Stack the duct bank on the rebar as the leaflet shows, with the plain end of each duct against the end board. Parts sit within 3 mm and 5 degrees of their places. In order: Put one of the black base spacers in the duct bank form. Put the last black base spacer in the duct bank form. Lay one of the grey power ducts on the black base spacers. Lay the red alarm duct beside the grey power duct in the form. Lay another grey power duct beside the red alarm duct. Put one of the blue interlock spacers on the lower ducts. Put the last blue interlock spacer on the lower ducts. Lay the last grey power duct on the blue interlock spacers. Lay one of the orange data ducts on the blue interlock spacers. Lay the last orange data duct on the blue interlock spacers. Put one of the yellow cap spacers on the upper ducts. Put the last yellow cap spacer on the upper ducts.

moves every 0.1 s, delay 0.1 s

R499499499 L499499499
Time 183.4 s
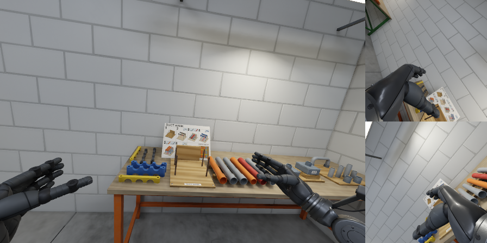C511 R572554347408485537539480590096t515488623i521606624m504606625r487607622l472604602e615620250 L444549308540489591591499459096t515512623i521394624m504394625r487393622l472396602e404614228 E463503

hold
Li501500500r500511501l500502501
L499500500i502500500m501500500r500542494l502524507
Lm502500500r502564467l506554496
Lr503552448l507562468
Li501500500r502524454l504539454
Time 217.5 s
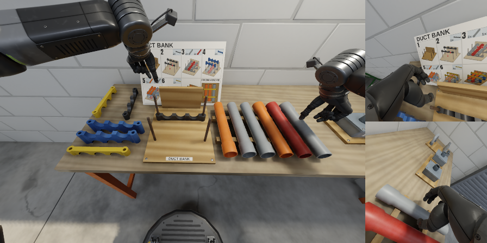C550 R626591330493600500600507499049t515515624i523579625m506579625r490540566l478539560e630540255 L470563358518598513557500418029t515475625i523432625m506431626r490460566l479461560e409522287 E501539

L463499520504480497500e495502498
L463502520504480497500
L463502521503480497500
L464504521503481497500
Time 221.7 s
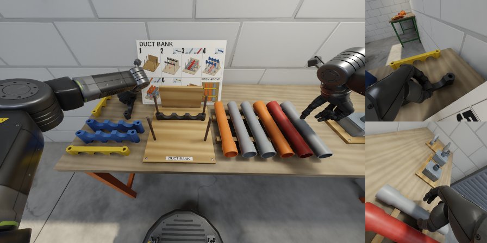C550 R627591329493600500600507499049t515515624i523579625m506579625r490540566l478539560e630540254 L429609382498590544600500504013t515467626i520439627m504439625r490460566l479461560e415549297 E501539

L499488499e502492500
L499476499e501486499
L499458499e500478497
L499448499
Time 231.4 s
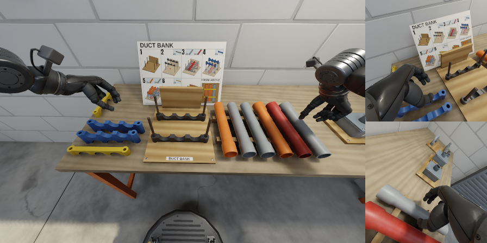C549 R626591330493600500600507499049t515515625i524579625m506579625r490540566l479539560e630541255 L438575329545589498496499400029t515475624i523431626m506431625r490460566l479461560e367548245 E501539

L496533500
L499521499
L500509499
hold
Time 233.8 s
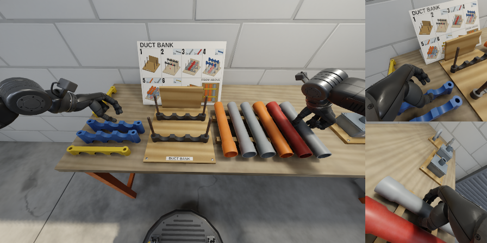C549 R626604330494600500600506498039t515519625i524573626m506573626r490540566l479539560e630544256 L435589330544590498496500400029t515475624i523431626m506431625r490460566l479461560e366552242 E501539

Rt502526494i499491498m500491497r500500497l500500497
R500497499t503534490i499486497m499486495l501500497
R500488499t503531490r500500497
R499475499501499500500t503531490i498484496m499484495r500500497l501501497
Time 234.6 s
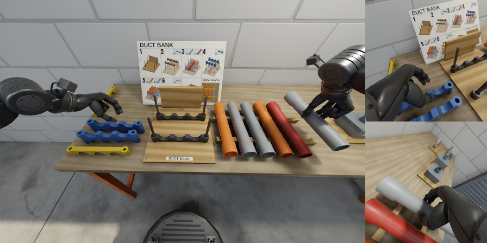C549 R625586330493600500599507508036t515522624i523573625m506573625r490540560l479540554e630540254 L435589330544590498496500400029t515475624i523431626m506431625r490460566l479461560e366552242 E501539

R469449500499464501500r500501497l500500498
R462458499499462502500
R455466500499461502500
R451473500499461501500r499501499l500501499
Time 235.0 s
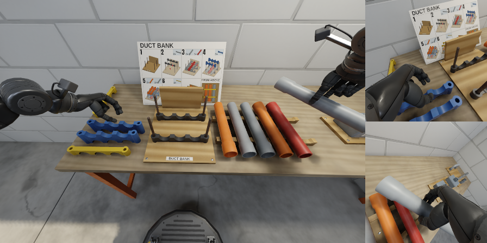C549 R612567331492600495583509555036t515522624i523573625m506573625r490541557l479540552e631535251 L435590330544590498496500400029t515475624i523431626m506431625r490460566l479461560e366552242 E501539

R447480499499461501500e495489504
R445484499499462501500
R444487499498462501500t502531490r500502499l500501499
R444488499498462501500
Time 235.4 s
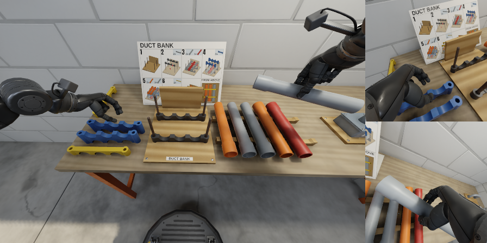C549 R591560330495599490543511589036t515522624i523573625m506573625r490542556l478541551e629532252 L435590330544590498496500400029t515475624i523431626m506431625r490460566l479461560e366552242 E501539

R443489499498461501500
R443489499498461501500e486489519
R444488499498462501500e483488521
R443488499498462501500e480489525
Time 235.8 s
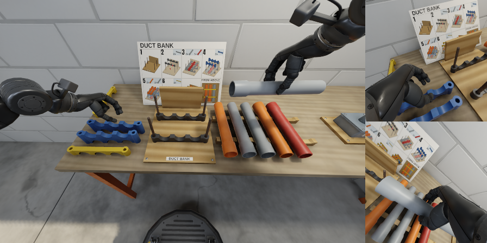C549 R566555330503599486485515598036t515522624i523573625m506573625r490543556l478542551e623527261 L435590330544590499496500400029t515475624i523431626m506431625r490460566l479461560e366552242 E501539

R443489499498462500500e477492528
R444488499498461500500e473491530
R444489499499461500500e469493532
R443489498499461500500e465493532
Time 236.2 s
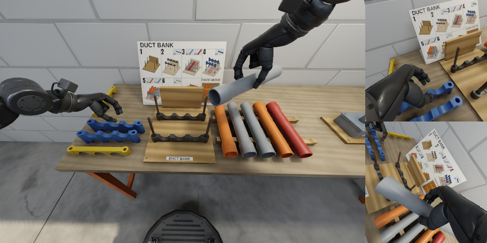C549 R546551330510598486443517580036t515522624i523573625m506573625r490543556l478542551e615524269 L435590330544590498496500400029t515475624i523431626m506431625r490460566l479461560e366552242 E501539

R443493497499462499500
R444498498499462499500
R449512498499462499500
R456526498500464499500
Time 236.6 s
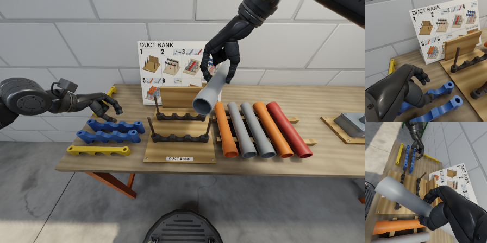C549 R524550329518598492410520540036t515522624i523573625m506573625r490543556l478542551e600522282 L435589330544590498496500400029t515475624i523431626m506431625r490460566l479461560e366552242 E501539

R471538498500471499500e478520520
R484542498500478500500e488520514
R495536498500488500500
R499526498500495500500
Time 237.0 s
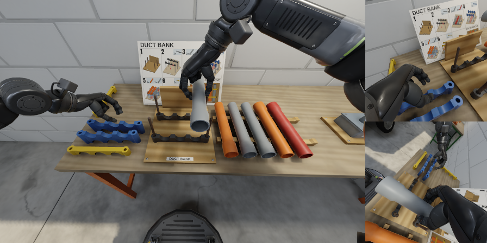C549 R513565329521598498402521504036t515522624i523573625m506573625r490543556l478542551e590529291 L435589330544590498496500400029t515475624i523431626m506431625r490460566l479461560e367552242 E501539

R501512498
R501503499
R501499499
hold
hold
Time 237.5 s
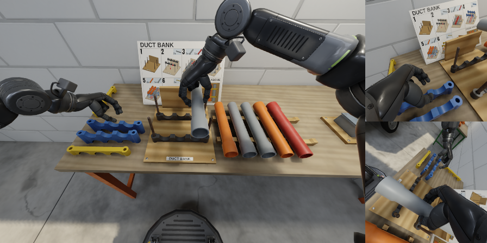C549 R513570329521598499402521502036t515522624i523573625m506573625r490543556l478542551e591533292 L435589330544590499496500400029t515475624i523431626m506431625r490460566l479461560e366552242 E501539

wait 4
R502498499
hold
hold
hold
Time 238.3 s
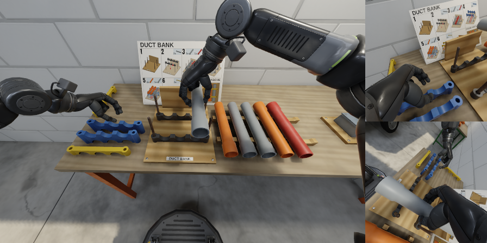C549 R513570329521598499402521502036t515522624i523573625m506573625r490543556l478542551e591533292 L435589330544590498496500400029t515475624i523431626m506431625r490460566l479461560e366552242 E501539

R502510499501499500500
R503522499
R503535499
R503542499e507520501
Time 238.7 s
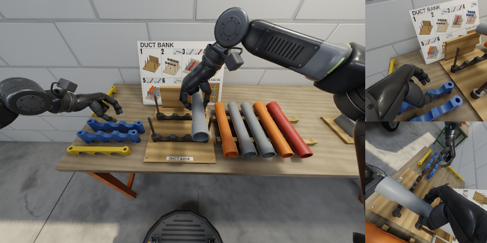C549 R514576329521598500402521501036t515522624i523573625m506573625r490543556l478542551e592535292 L435589330544590498496500400029t515475624i523431626m506431625r490460566l479461560e366552242 E501539

R502546499500500501500e506521501
R501544499e505520501
R501537499
R501529499
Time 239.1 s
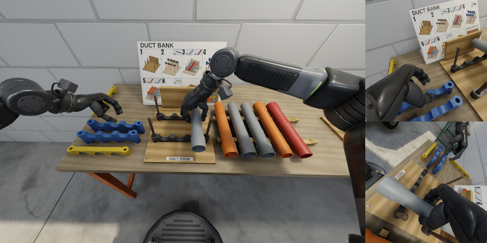C549 R514594329521598500402521501036t515522624i523573625m506573625r490543556l478542551e594544293 L435590330544590498496500400029t515475624i523431626m506431625r490460566l479461560e366552242 E501539

R501520501
R501514502
R501508503
R500503504
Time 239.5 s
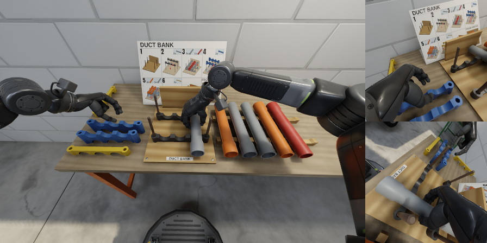C549 R514603330521598500402521501036t515522624i523573625m506573625r490543556l478542551e594549293 L435589330544590499496500400029t515475624i523431626m506431625r490460566l479461560e366552242 E501539

R501500503
hold
hold
hold
hold
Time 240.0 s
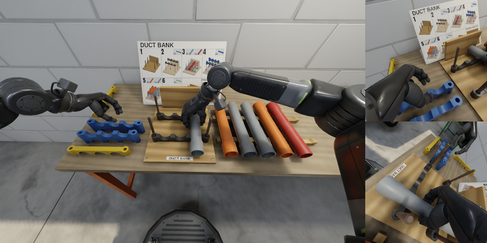C549 R514603331520598500402520501036t516522624i524573625m506573625r490543556l478542551e594550294 L435589330544590498496500400029t515475624i523431626m506431625r490460566l479461560e366552242 E501539

R501499499
hold
hold
hold
R501498499
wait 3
R501500500t501522494i499488497m500489496
R501500501t500507499i500497499m500497499
Rt500499500i500501500m500501500
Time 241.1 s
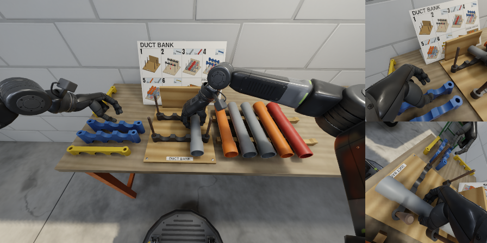C549 R514603331520598500402520501036t516522624i524573625m506573625r490543556l478542551e594549294 L435589330544590499496500400029t515475624i523431626m506431625r490460566l479461560e366552242 E501539

R501498501t500499500i500501500m500501500
R501490501t500499500i500502500m500502500
R501478500501501500500t499498500i500502500m500502500
R502462499501505500500t499493500i499506500m500506500r500499502l500499501
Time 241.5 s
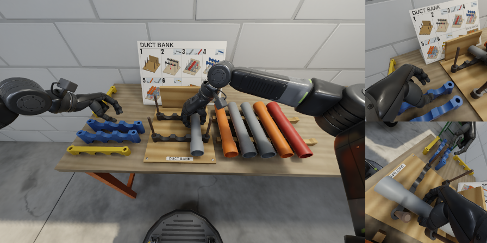C550 R514601331521598500402521501041t516520625i524576625m506576626r490543556l478542551e594549293 L435589330544590498496500400029t515475624i523431626m506431625r490460566l479461560e366552242 E501539

R505452499500511500500t499494500i500505500m500505500r500498504l500498504e503474495
R511449499500522501500t500496500i500502500m500502500r500496505l501497504e509470490
R517453499500532502500r500498506l501499505e518470483
R527460500501539502500r500500504
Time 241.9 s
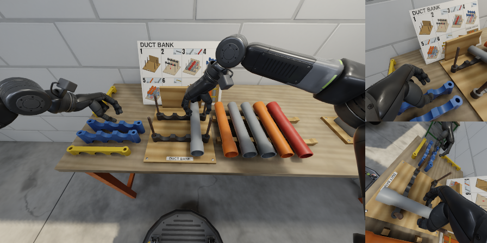C550 R516583331519598496405520522051t515514625i524580625m506580626r490540560l478539554e596540291 L435589330544590499496500400029t515475624i523431626m506431625r490460566l479461560e367552242 E501539

R536470500501542502500t500501500r500500504l501500502
R543481500501543501500l500500502
R547491499501543501500r500500502e528489472
R548500499501543501500r500500502l500500502e527493472
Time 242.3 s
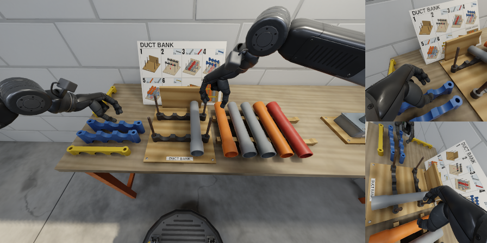C549 R530572331513599488432517571050t515515625i524579625m506579626r490540565l478539558e607531282 L435589330544590499496500400029t515475624i523431626m506431625r490460566l479461560e366552242 E501539

R549505499502544501500e524497474
R549509499502544501500e521499476
R548511499502543500500
R548512499502543500500
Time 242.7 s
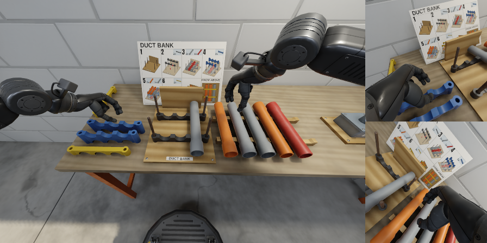C549 R552576331502599486491514599050t515515625i524579625m506579626r490540566l478539559e619530269 L435590330544590499496500400029t515475624i523431626m506431625r490460566l479461560e366552242 E501539

R548512499501543500500
R547511499501543499500
R547511498501543499500e505502493
R547512498502543498500e504502495
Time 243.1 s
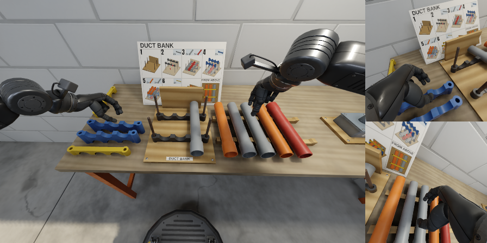C549 R570581331494599489548512587050t515515625i524579625m506579626r490540566l478539559e623532264 L435589330544590498496500400029t515475624i523431626m506431625r490460566l479461560e366552242 E501539

R547512498502543498500e502503498
R547511499501543498500e501505501
R546512498500543498500e499503503
R545511499500541498500
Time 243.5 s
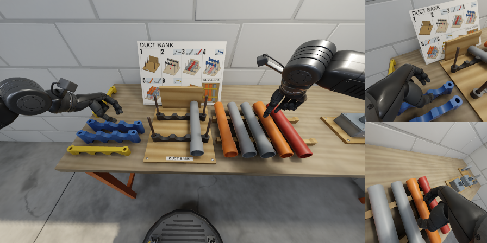C549 R587585331492600495585510551049t515515625i524579625m506579626r490540566l478539559e624533263 L435589330544590498496500400029t515475624i523431626m506431625r490460566l479461560e366552242 E501539

R542510498501538498500
R540510498500530498500
R537509498500522499500
R529507499500512499500
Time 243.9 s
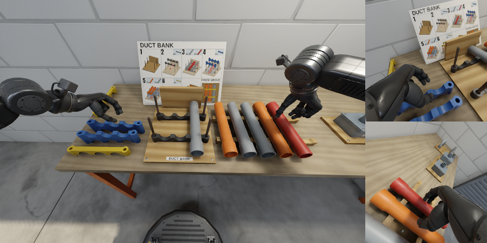C549 R603590331492600499600508506049t515515625i524579625m506579626r490540566l478539559e624536264 L435590330544590498496500400029t515475624i523431626m506431625r490460566l479461560e366552242 E501539

R521505499
R511502499500501499500
hold
hold
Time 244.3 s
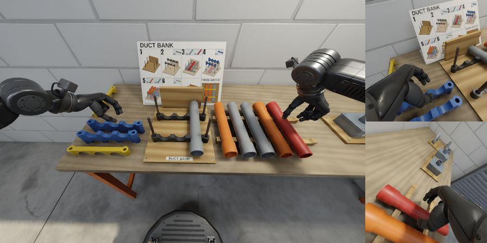C549 R611592331493600499600507498049t515515625i524579625m506579626r490540566l478539559e625538262 L435589330544590499496500400029t515475624i523431626m506431625r490460566l479461560e366552242 E501539

hold
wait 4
R499499500
hold
R499499499
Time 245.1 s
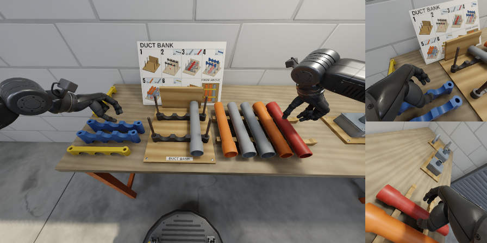C549 R611592331493600499600507499049t515515625i524579625m506579626r490540566l478539559e625538262 L435589330544590498496500400029t515475624i523431626m506431625r490460566l479461560e366552242 E501539

hold
hold
R500506498501500501500
R500514497
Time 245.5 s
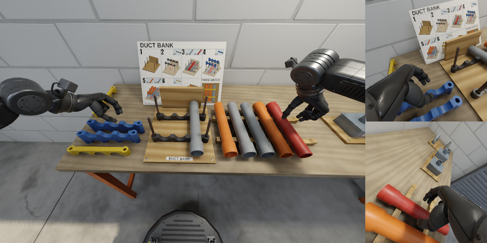C549 R610592331493600499600507499049t515515625i524579625m506579626r490540566l478539559e626538262 L435589330544590498496500400029t515475624i523431626m506431625r490460566l479461560e366552242 E501539

R500522497e502505499
R500523498501500500500e501505500
R500520498e500506502
R501516499e500506502
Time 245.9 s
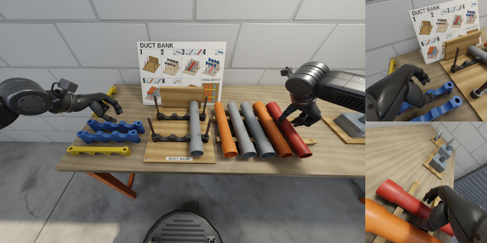C549 R610601331493600500600507499049t515515625i524579625m506579626r490540566l478539559e626541262 L435590330544590498496500400029t515475624i523431626m506431625r490460566l479461560e366552242 E501539

R501508499
hold
hold
hold
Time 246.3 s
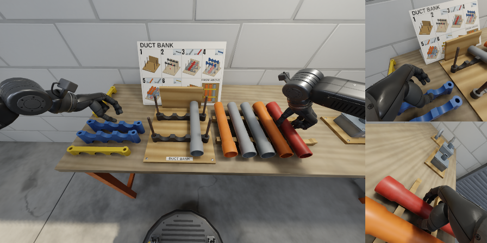C549 R610604331493600500600507499049t515515625i524579625m506579626r490540566l478539559e626542262 L435589330544590498496500400029t515475624i523431626m506431625r490460566l479461560e366552242 E501539

Rt500503500i500497500m500497500
Rt500505500i500495500m500495500
Rt500505500i500495500m500494500
Rt500505500i500495500m500494500
Rt500505500i500495500m500494500
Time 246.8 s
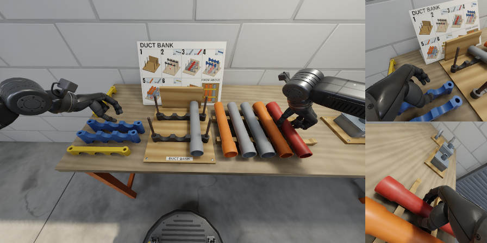C549 R610604331493600500600507499040t515519625i524574625m506574626r490540566l478539559e626542262 L435589330544590498496500400029t515475624i523431626m506431625r490460566l479461560e366552242 E501539

Rt499500500i500495500m500499500
Rt500511498i499495499m500495498r500500499
R500497500t502524494i499491498m500490496r500500497l501500497
R500488499t503534489i498487496m499485494
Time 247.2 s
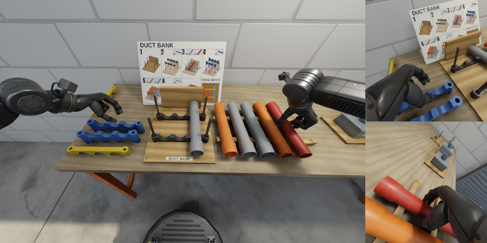C549 R610604331493600500600507499038t515519625i524572626m506572625r490540566l478539559e626542262 L435589330544590498496500400029t515475624i523431626m506431625r490460566l479461560e366552242 E501539

R499475499t503532490i499486497r500500497
R497457499500496500500t503532489i498483495m499483494r500500497l501500498
R494442500500489501500t503531490i499483496r500500497l501501498e500482492
R487438499500478502500r500500497l500500498e501480489
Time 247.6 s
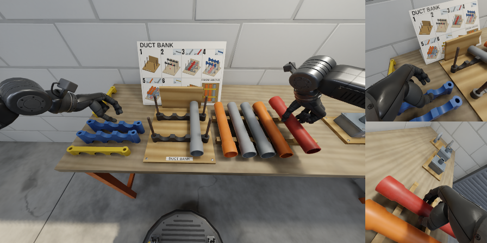C549 R610592331492600500600508502036t516522624i523572625m506572625r490540562l479539556e626539261 L435589330544590498496500400029t515475624i523431626m506431625r490460566l479461560e366552242 E501539

R480442499500469502500r500500497l500500498e501481488
R471449499499464502500
R463457500499462502500r500501497l500501498
R455466501499461502500
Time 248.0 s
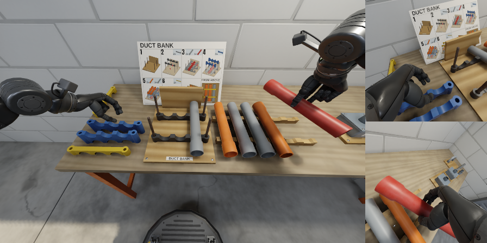C549 R601571331490599495590511543036t516521624i524572625m506572625r490540559l479540553e627532257 L435589330544590498496500400029t515475624i523431626m506431625r490460566l479461560e366552242 E501539

R451473500499461502500
R447480499498461502500e492489507
R445484499498462502500r499501499l500501499e490489510
R444487499498462501500e488491514
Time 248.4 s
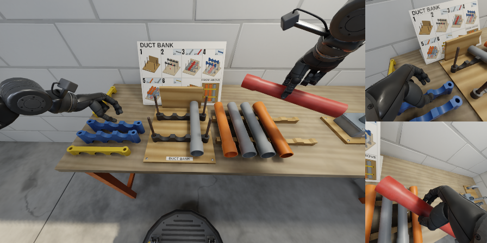C549 R578560330493599488549514586036t516521624i524572625m506572625r490541557l479541552e623527260 L435589330544590498496500400029t515475624i523431626m506431625r490460566l479461560e366552242 E501539

R444488500498461501500e486491516
R445489500497461501500r500502499
R444488500497462501500
R443489499497462501500
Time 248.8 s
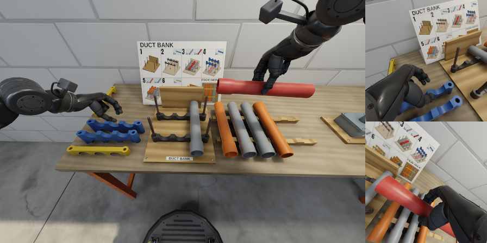C549 R559556330500598482505518598036t516521624i524572625m506572625r490542556l478541551e619524265 L435589330544590498496500400029t515475624i523431626m506431625r490460566l479461560e366552242 E501539

R444489499498462500500
R445489499498462500500e470494527
R444488498498461500500e467495527
R444488498498461499500e461495528
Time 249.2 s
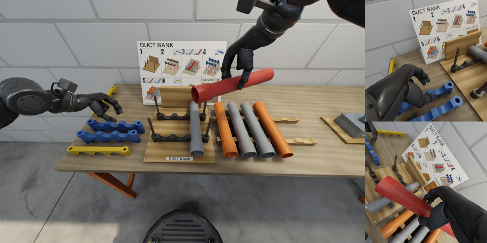C549 R536552330510598481455521587036t516521624i524572625m506572625r490543556l478541551e608522275 L435589330544590499496500400029t515475624i523431626m506431625r490460566l479461560e366552242 E501539

R444489498498461499500e455496529
R444493498498462499500
R445498498499462499500
R450512497499462498500
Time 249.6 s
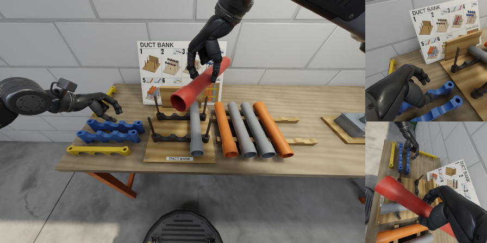C549 R511549330522597488414525545036t516521624i524572625m506572625r490543556l478541551e586521289 L435589330544590499496500400029t515475624i523431626m506431625r490460566l479461560e366552242 E501539

R458525498500464498500
R471538498500471499500e473522517
R483543498500479499500e487522511
R494537498500488500500
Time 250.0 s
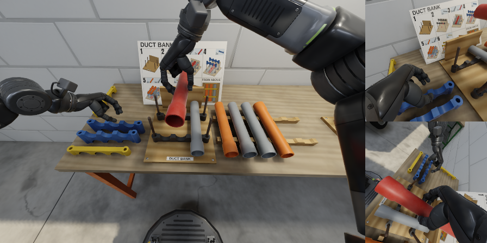C550 R499560329527596497404527509036t516521624i524572625m506572625r490543556l478541551e575526295 L435589330544590498496500400029t515475624i523431626m506431625r490460566l479461560e367552242 E501539

R499526498500494500500
R501512499
hold
hold
